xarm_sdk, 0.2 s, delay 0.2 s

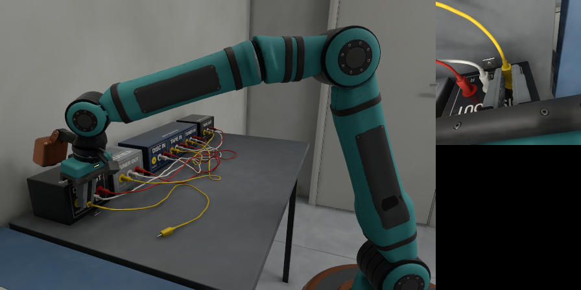R 829 229 858, 23 -3 -97, 13 99 0, 12. Camera 361 769 1198, 24 -93 -29, -97 -25 1
arm.set_servo_cartesian([828.6, 228.6, 857.7, -179.7, 13.6, 172.6])
arm.set_gripper_position(91)

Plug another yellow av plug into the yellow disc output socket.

arm.set_servo_cartesian([840.2, 226.9, 857.3, -179.7, 13.8, 172.6])
arm.set_gripper_position(0)
